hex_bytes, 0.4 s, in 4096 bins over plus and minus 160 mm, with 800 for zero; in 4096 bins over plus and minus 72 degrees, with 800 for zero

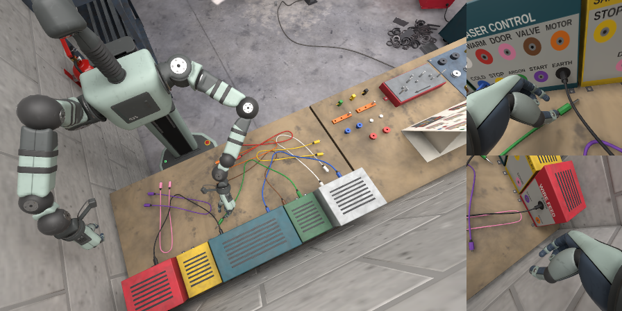R -535 776 19, -35 89 29, 44 42 -79, 12, tips 12 22 104, 13 56 105, 5 37 63, -8 34 56. L -130 1028 101, -38 81 -46, -74 4 67, 12, tips 12 -22 104, 13 -57 106, 5 -36 62, -8 -34 55. Base. Camera 1092, -7 93 35, 100 8 0

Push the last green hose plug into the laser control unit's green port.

7FC7FE802800800800D808008008008008008008008008008008008007C07EC8F68278077D8DAF800800800800800800800800800800800800800800800
